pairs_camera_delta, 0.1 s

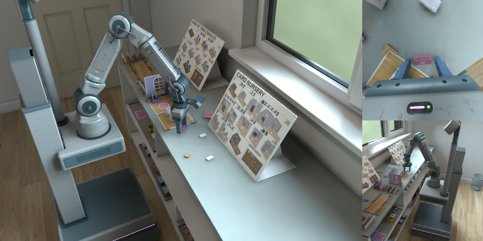R 4 31 1665, 5 82 57, -37 54 -75, 60. Base. Camera 1710, -5 -82 -57

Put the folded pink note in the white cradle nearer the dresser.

position x=+0 y=+3 z=+2 rotation rx=+0.0 ry=+0.1 rz=+0.0 | base forward=+0 left=+0 turn_left=+0.0
